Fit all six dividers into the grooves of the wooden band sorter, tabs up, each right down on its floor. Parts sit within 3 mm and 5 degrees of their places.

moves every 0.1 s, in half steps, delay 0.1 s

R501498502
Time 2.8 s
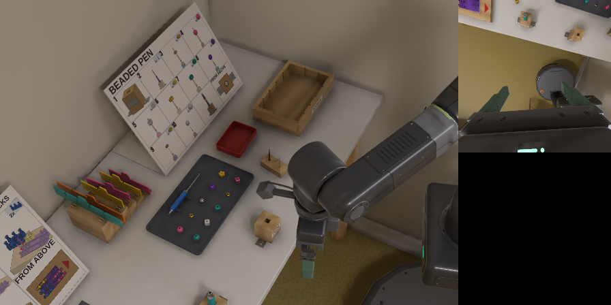C549 R524749403500600500523500597110e605657433

B503501500
B512505500
B523511500
B533516500
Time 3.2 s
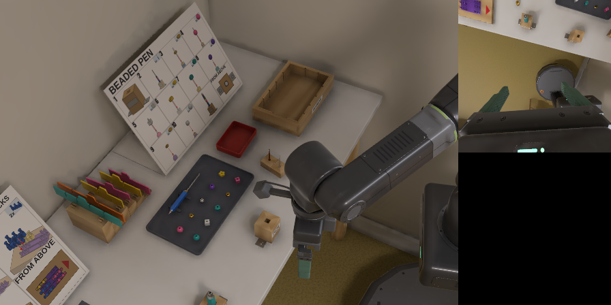C549 R521749402500600500523500597110e603657432

B542520500
R498502501 B550523500
B554525500
B556526500
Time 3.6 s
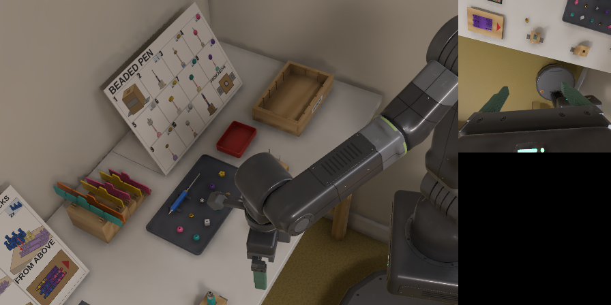C549 R499749397500600500523500597110e583657428

B556526500
B554525500
B549523500
B542520500
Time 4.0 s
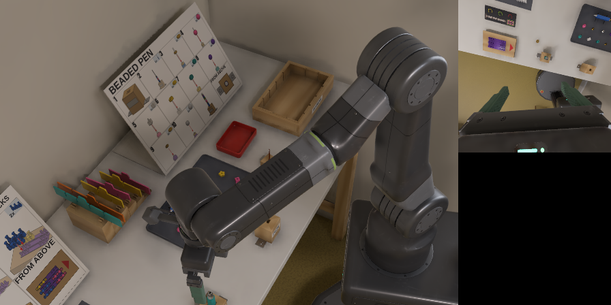C549 R472749392500600500523500597110e556657422

B534515500
B524511500
B513506500
hold
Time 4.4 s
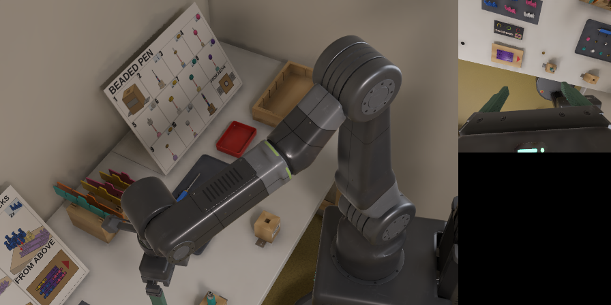C549 R458749389500600500523500597110e540657419

hold
hold
hold
R486508521500502500460
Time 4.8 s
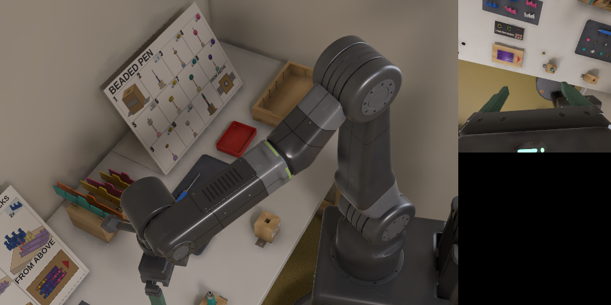C549 R458749389500600500523500597110e539657419

R470516543500504500460
R454526563500506500460
R444532575500508500460
R441536581500510500460
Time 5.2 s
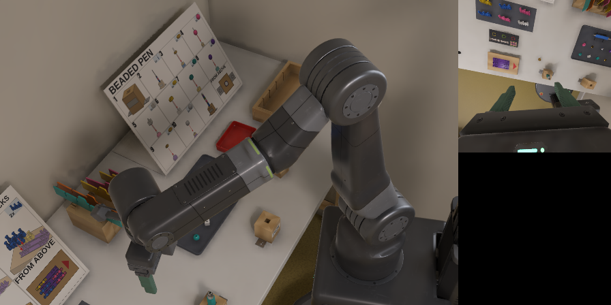C549 R450754399501600500526500596071e534658419

R439536582501510502460
R441536581501508502467
R441534581501508502500
R440534584500508500500
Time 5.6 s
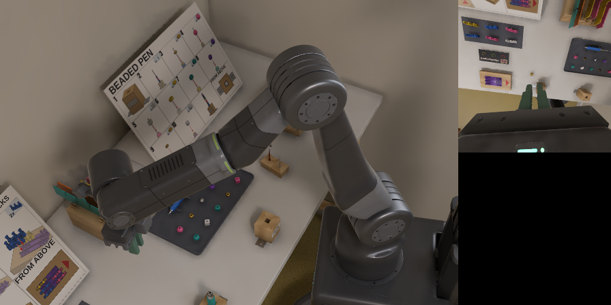C549 R436762417500600500533500594009e521662421

R439534582500508500500
R441536581501510502500
R443536580501510502500
R441534581501508502500
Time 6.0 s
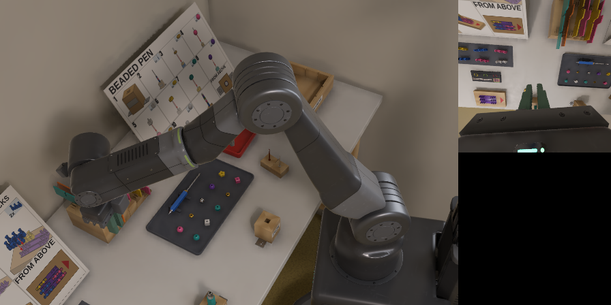C549 R422770435501600499540500592009e506669426

R441534581501508502500
R441534581501508502500
R440534579501510502500
R440536579501510502500
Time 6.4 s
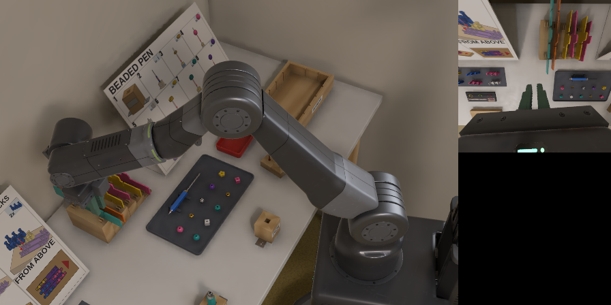C549 R407779456500600499547500589009e488682436

R443536580500508500500
R443538577500508500500
R447540571501508502500
R464544551501506502500
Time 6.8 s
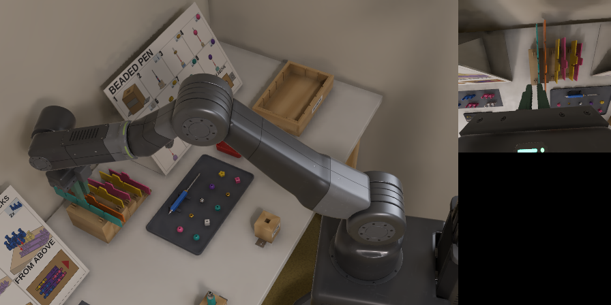C549 R395787471501600499551500586009e478693443

R481544528
R492526511
R499506503
hold
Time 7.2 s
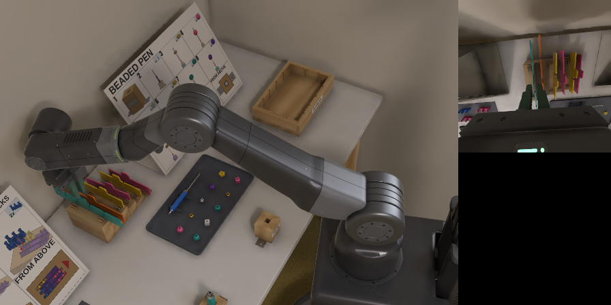C549 R390795477500600499553500585009e472702447

hold
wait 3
R504496498
hold
hold
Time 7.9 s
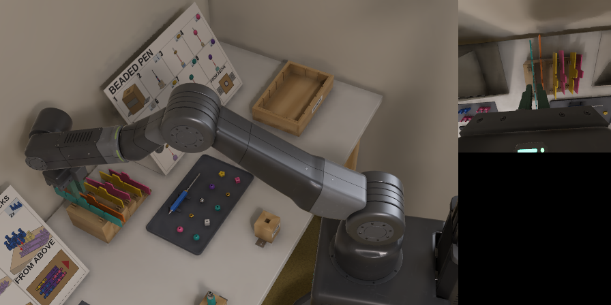C549 R391795477500600500553500585009e472702447

hold
R503506496
R506516495
R504524495
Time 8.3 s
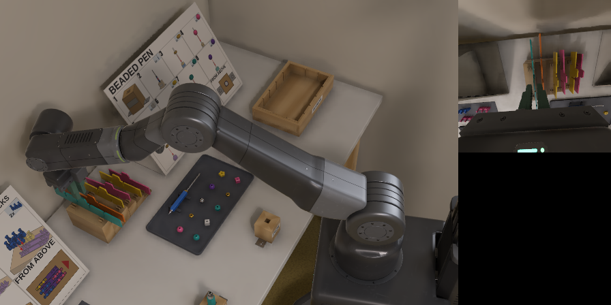C549 R391796476500600500553500585009e472702447

R504526498500502500500
R502520499
R503512501
hold
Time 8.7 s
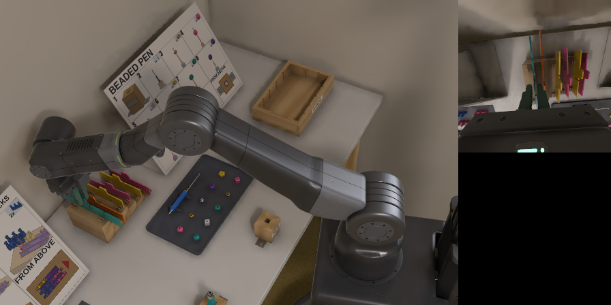C549 R391801476500600500554500584009e471704447

hold
R502498499500500500490
hold
hold
hold
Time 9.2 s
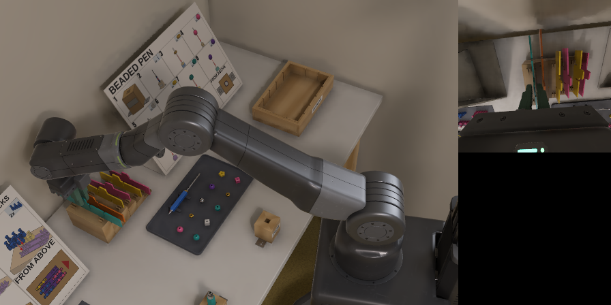C549 R391801476500600500554500584002e471704447

hold
hold
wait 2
R502474499
R505448502501498502500
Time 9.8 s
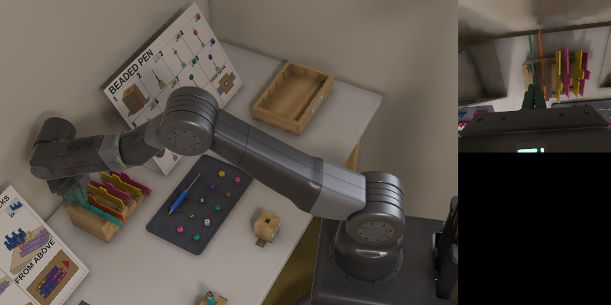C549 R391801476501600499554500584002e471704447

R523432513501494502500
R542432528500488500500
R565456542499480498500
R584484553501474497500
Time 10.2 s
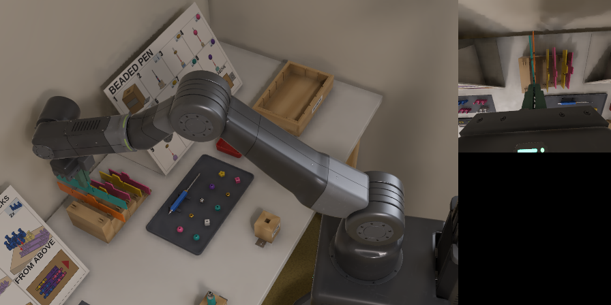C549 R398787480499600500547500588002e477695447

R593498560502472499500
R593500560500472500500
R593500560500472500500
R592500558500472500500
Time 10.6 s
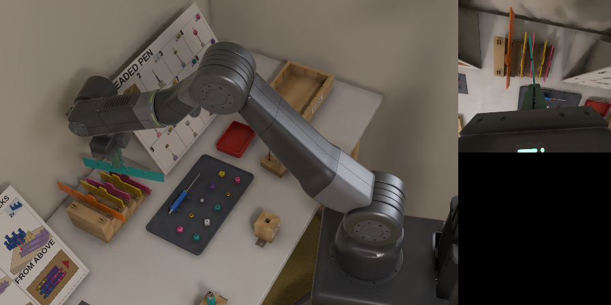C549 R418787493500600500527500596002e488685453

R593500557501472497500
R594500559501472497500
R593502560500472500500
R592500558500472500500
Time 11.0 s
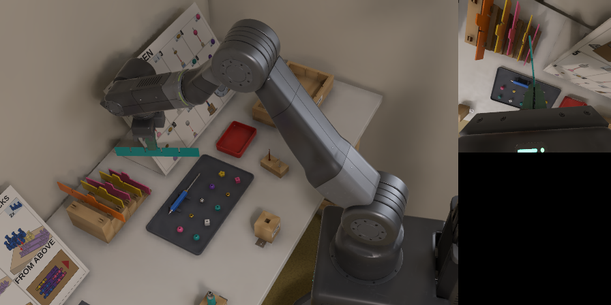C549 R441787508500600500503500600002e501676461

R592500558502472499500
R592500558502472499500
R592500558500472500500
R592500558500472500500
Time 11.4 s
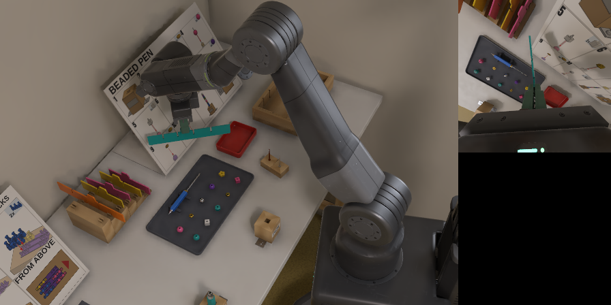C549 R459788520500600500484500599002e508673466

R592500558502472499500
R592502558501472497500
R592502558501472497500
R593500557502472499500
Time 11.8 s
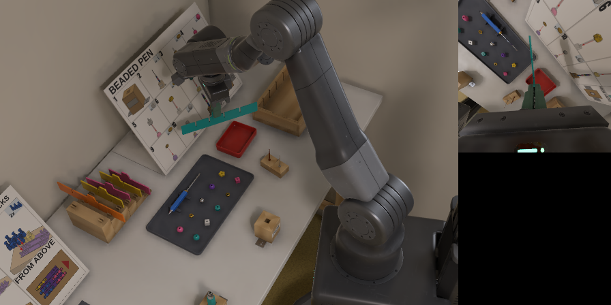C549 R479788533500600500463501593002e517671472

R593498557500472500500
R592500558500472500500
R591500556502472499500
R591500556502472499500
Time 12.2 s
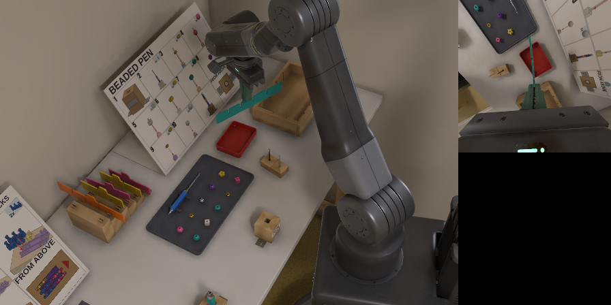C549 R502789548500600500441500581002e528671482

R592500558500472500500
R592502558500472500500
R591502556502472499500
R590502554502472499500
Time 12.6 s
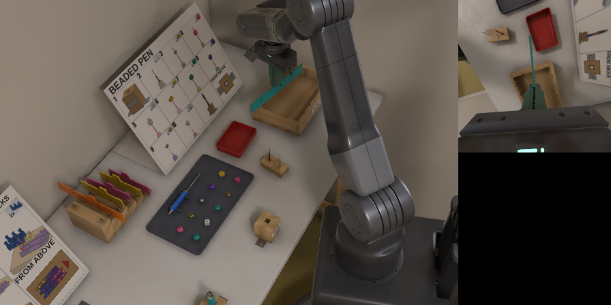C549 R520789560500600500427500568002e534673488

R582518552502474499500
R569536545502478499500
R544548527502486499500
R521550509
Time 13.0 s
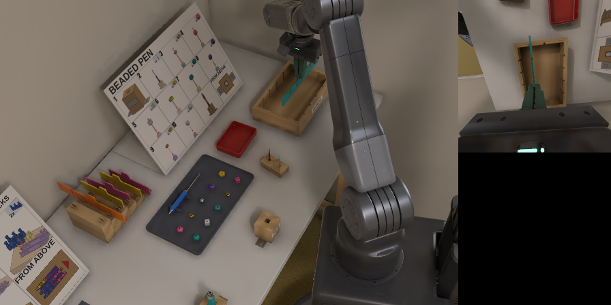C549 R537797571500600500415500553002e541679500

R505530502
R502508499500500500500
hold
hold
hold
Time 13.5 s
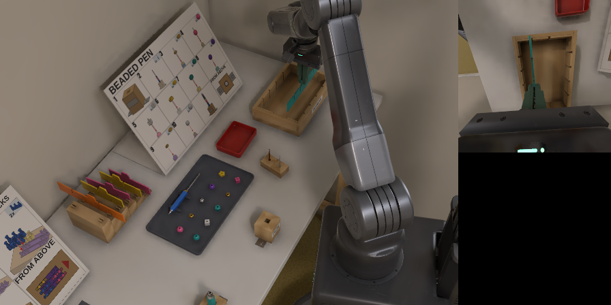C549 R538801572500600500415500553002e541681502

hold
R499500498
hold
R499498498
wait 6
R496512497498500501500
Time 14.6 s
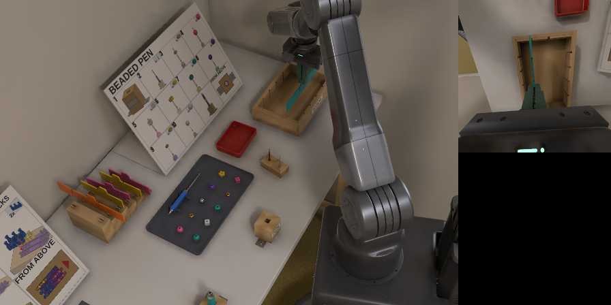C549 R538801572500600500415500553002e541681502

R495524496495500503500
R496524497
R499514498
R501508497
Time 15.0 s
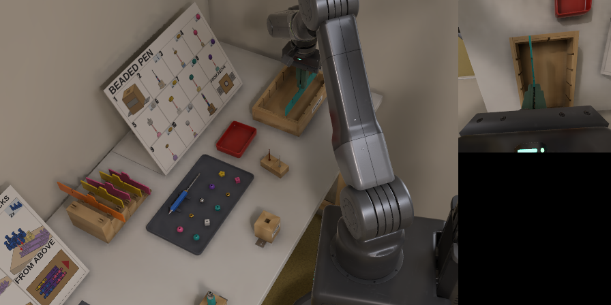C549 R537806572499600498415500553002e540684505

R501508497
R503506501
hold
R502502499
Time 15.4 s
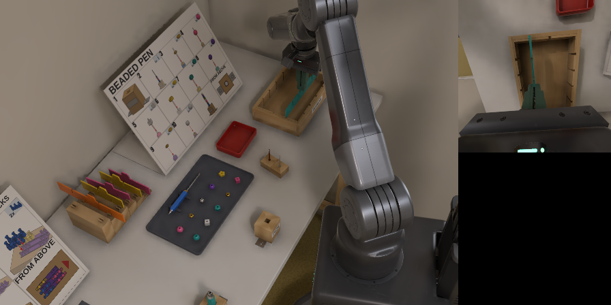C549 R537807572499600498415500553002e540685505

R499508498
R499512498502500499500
R499512498504500498500
R499512498504500498500
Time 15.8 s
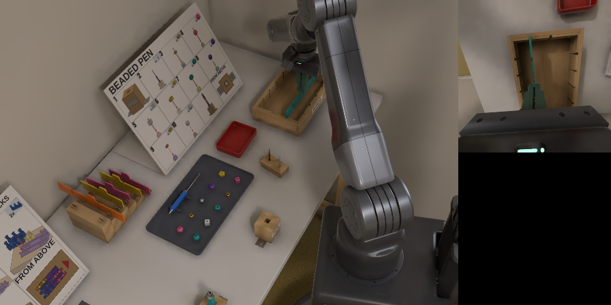C549 R537809572499600498415500553002e540686506

R499516498
R499518498
R499518498
R499516498
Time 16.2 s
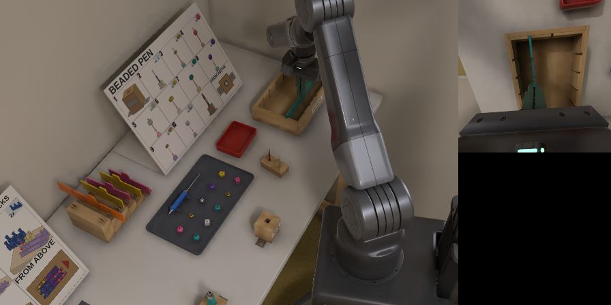C549 R537813572500600499415501553002e539687508

R499512498503500501500
R499506498
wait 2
R499504498500500500514
R499504498500500500509
hold
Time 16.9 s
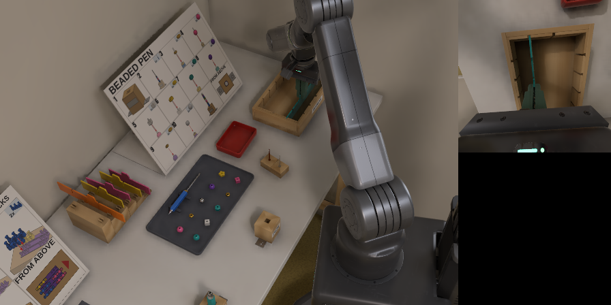C549 R537815572500600500415500553002e538688509

hold
hold
hold
hold
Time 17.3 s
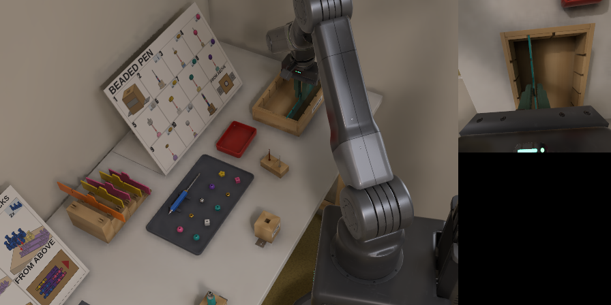C549 R537816572500600500415500553011e538689509

hold
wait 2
R502472499
R499444498
R492420493500502500500
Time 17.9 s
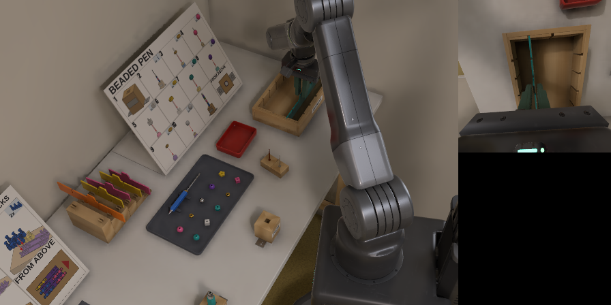C549 R537810572500600500415500553011e539685506

R481410485500508500500
R456424469500516500500
R430452453498522501500
R416478447500528500500
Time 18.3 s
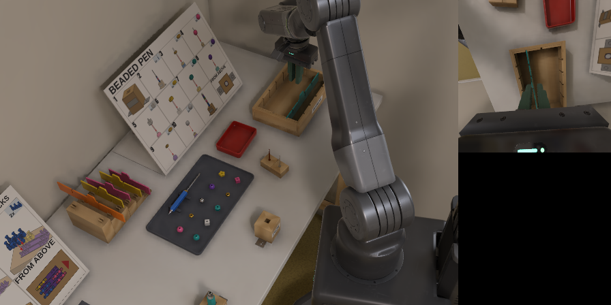C549 R530795567500600501420500560011e539678497

R411494443500530500500
R410498441498530501500
R410498441498530501500
R408498442500530500500
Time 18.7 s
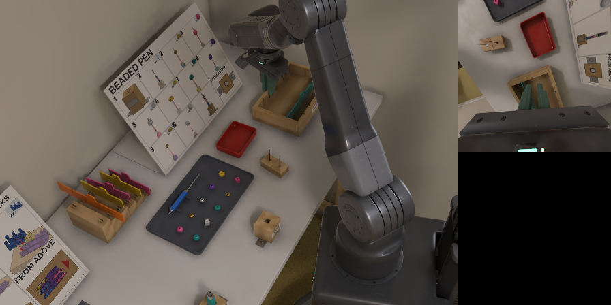C549 R507793553500600500438500578011e528674486

R410500441500530500500
R411500443500530500500
R411498443501530502500
R410498441499530503500
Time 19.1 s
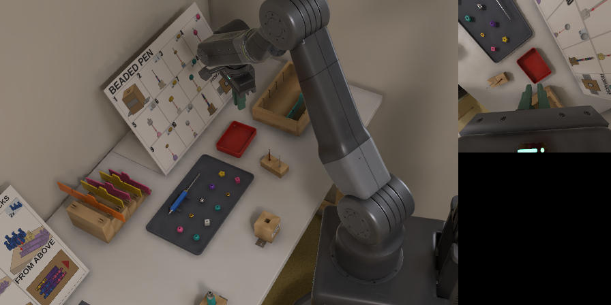C549 R487793541501600501458500591011e519673479

R412498440498530501500
R411500443500530500500
R411500443501530502500
R410498441501530502500
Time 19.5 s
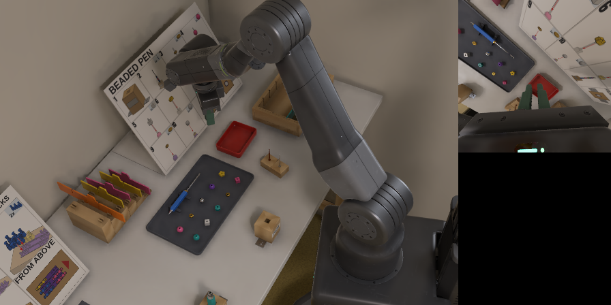C549 R469794529501600500477500597011e512674474

R410496441498530501500
R413498442498530501500
R413498442501530502500
R412498440501530502500
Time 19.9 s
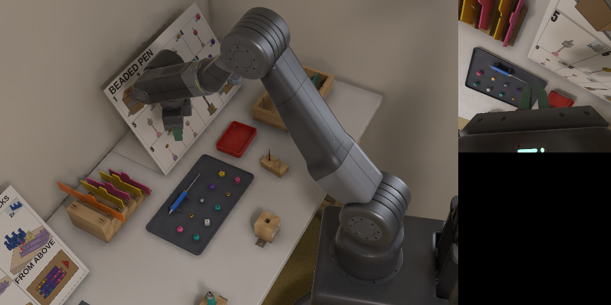C549 R446793515501600500504500600011e501678466

R410500441498530501500
R411498443498530501500
R411498443501532502500
R411498443501530502500
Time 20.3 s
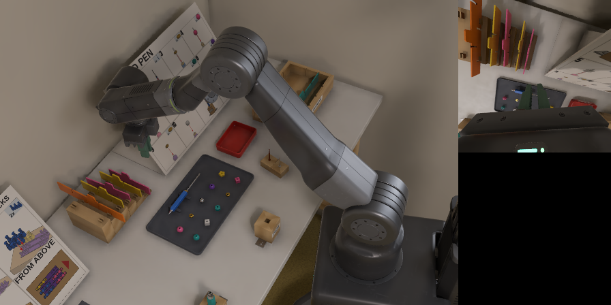C549 R428793504501600500524500597011e493683461

R411500443500530500500
R414502444498530501500
R420508447499528503500
R441520461501520502500
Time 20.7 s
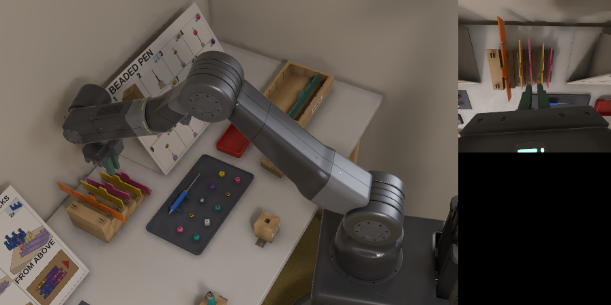C549 R408794491501600500546500589011e483691455

R465532476500512500500
R485522490
hold
hold
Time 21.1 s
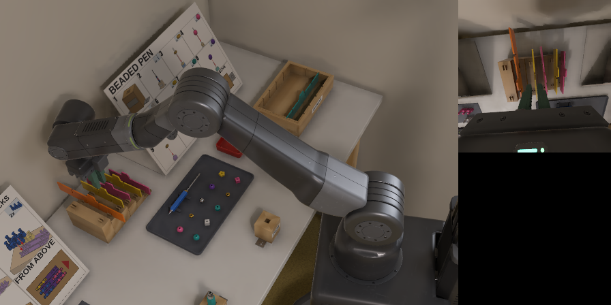C549 R401799487501600500553500585011e476698452

hold
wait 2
R503500501
hold
R503498501
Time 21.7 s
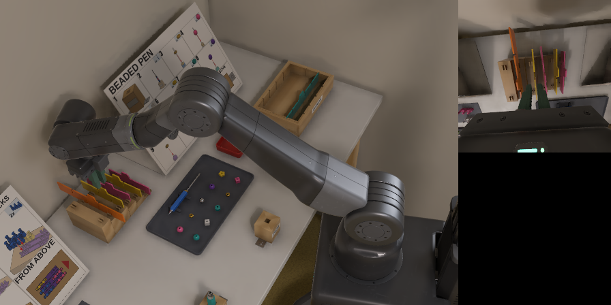C549 R402799487501600500553500585011e476698452

hold
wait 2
R502516499501500502500
R501532502
R501536502
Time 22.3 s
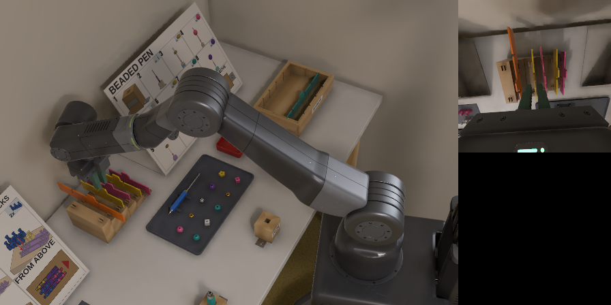C549 R402802487500600500553500585011e476698452

R502528499
R504520498
R502512499
hold
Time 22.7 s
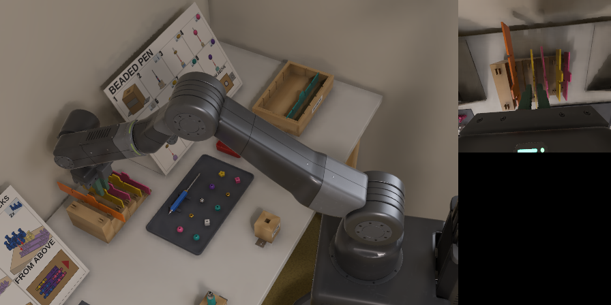C549 R402808487500600500553500585011e474701453

R502500499
R502498499500500500489
hold
hold
hold
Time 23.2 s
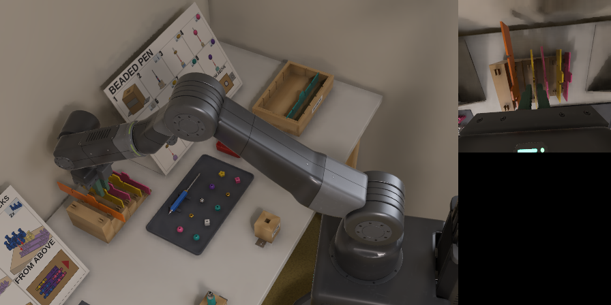C549 R401808487500600500553500585009e474702453

hold
hold
R502474499
R502446499
R502418499
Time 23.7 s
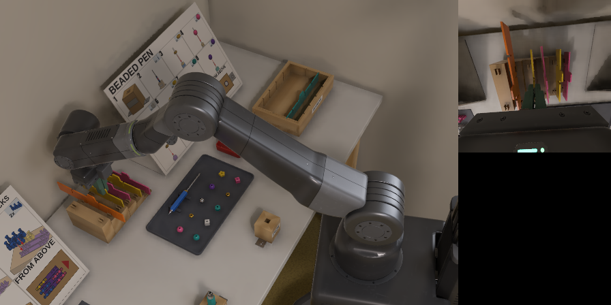C549 R401806487500600500553500585002e474701453

R505404497
R523406488
R545422478
R572454482
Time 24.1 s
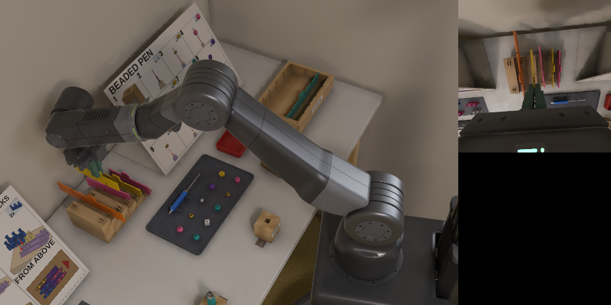C549 R403787486500600500553500585002e481691451

R592486499
R598500527
R594502550
R588502564
